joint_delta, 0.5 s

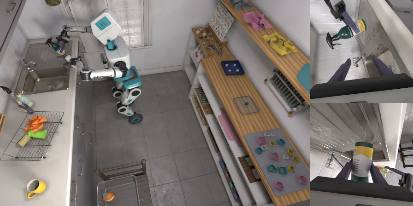R joints 64 68 -48 73 -60 66 -51, 607 -382 160, 55 63 -54, -74 68 4, 59. L joints 107 9 -110 98 21 -36 10, 578 -179 190, 68 -66 -32, -27 18 -95, 84. Torso joints 316. Base. Camera 190 1360 1408, -22 -51 -83, -94 35 4

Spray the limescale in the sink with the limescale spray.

R649487409641269707775490 L405498521462234568449500 B500500500
